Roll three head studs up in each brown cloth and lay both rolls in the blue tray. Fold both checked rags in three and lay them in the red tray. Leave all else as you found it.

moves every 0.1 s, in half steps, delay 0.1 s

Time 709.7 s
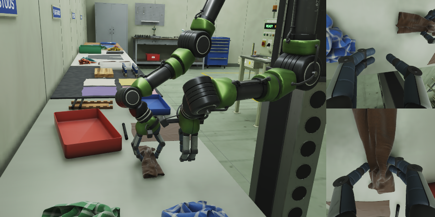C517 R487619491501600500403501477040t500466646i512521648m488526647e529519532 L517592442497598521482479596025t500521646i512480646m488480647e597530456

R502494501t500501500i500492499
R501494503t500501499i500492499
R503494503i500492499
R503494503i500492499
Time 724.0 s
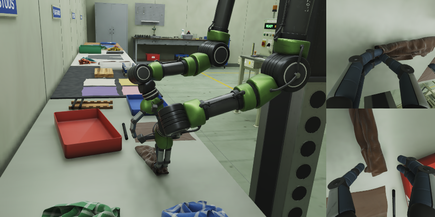C517 R485605503484596479404479479074t500454645i512545647m488545646e552530552 L499613465493596526475473593000t500506645i512495647m488496647e586531451

hold
L502498501
L502496501502500501500
L502492501504500501500
L499488502
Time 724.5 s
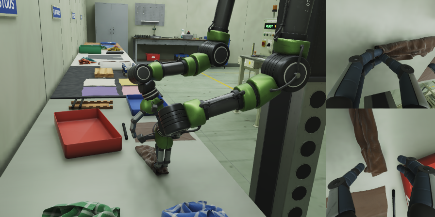C517 R485605503484596479404479479074t500454645i512545647m488545646e552530552 L499613465493596526475473593000t500506645i512495647m488496647e586531451

L499486502506500502500
L499486502506500502500
L500486500506500502500
L500486500506500502500
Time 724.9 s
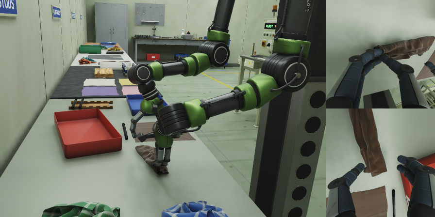C517 R485605503484596479404479479074t500454645i512545647m488545646e552530552 L499611465492595529475470592000t500506645i512495647m488496647e586531451

L500486500
L501486503506500502500
L501488503
L502490501504500501500
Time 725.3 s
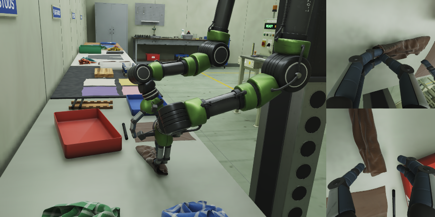C517 R485605503484596479404479479074t500454645i512545647m488545646e552530552 L499609466491594532475467591000t500506645i512495647m488496647e586531451

hold
hold
hold
hold
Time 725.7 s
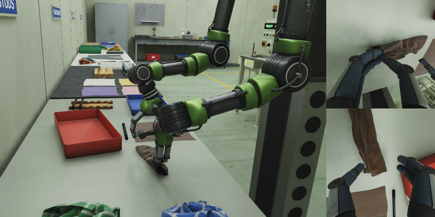C517 R485605503484596479404479479074t500454645i512545647m488545646e552530552 L499608466491594533475466591000t500506645i512495647m488496647e586531451

hold
L501496503
L501492503502500501500
L501488503
L501486503504500501500
L499484502504500501500
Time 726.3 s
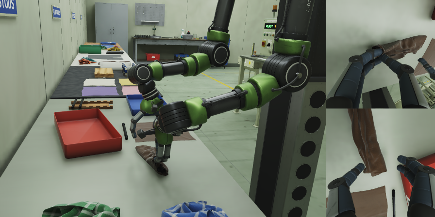C517 R485605503484596479404479479074t500454645i512545647m488545646e552530552 L499607466491594534475465590000t500506645i512495647m488496647e587531451

L499484502506498502500
L499484502
L501484503506500502500
L501486503504500501500
